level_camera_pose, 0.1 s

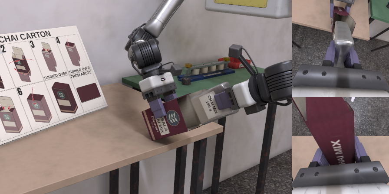R 73 380 1030, 37 87 -34, -67 0 -74, 53. L 204 293 886, -54 49 68, 76 -7 65, 23. Base. Camera 1277, 1 31 95, 100 -4 0
R518595507537587466433500426053 L551573471446549568576493565023 B500500500

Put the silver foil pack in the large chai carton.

R518595507537587466433500426051 L550574472446548569576493565023
